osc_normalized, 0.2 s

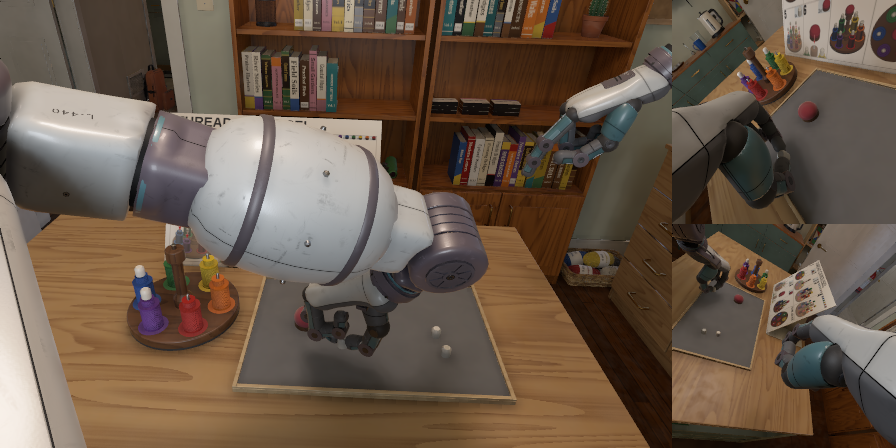R 802 -261 251, 0 0 -100, 39 92 0, 0, tips 44 96 117, 40 136 150, 8 50 80. L 641 137 56, 1 0 -100, -47 -88 0, 1, tips 24 -42 133, 27 -72 135, 9 -56 79. Camera 181 204 530, 86 -10 -50, -10 -99 3

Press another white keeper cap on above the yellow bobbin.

[-0.001, -0.001, 0.000, 0.000, 0.000, 0.000, 1.00, 0.000, 0.000, 0.000, 0.000, 0.000, 0.000, 0.000, 0.000, 0.000, 0.173, 0.191, 0.101, 0.000, 0.005, -0.048, 1.00, 0.000, 0.000, 0.000, 0.000, 0.000, 0.000, 0.000, 0.000, 0.000]
